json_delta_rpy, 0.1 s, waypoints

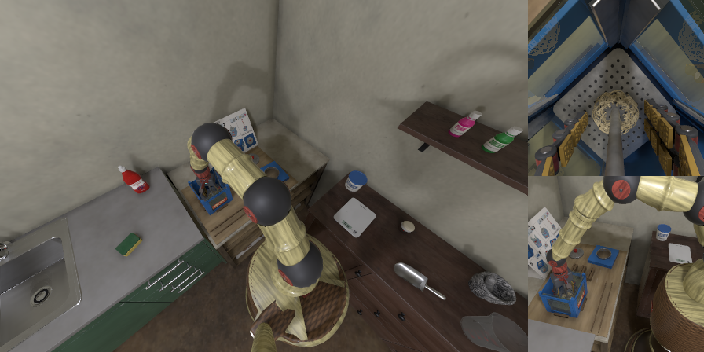R 659 13 76, 0 0 -100, 66 75 0, 76. Base. Camera 37 143 1029, 43 -39 -81, -67 -75 1

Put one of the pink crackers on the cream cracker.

{"arm": {"position": {"x": -1.4, "y": -1.0, "z": 65.6}, "rotation": {"roll": 0.4, "pitch": 0.0, "yaw": 0.0}}, "base": {"forward": 0.2, "left": -0.5, "turn_left": 0.0}}
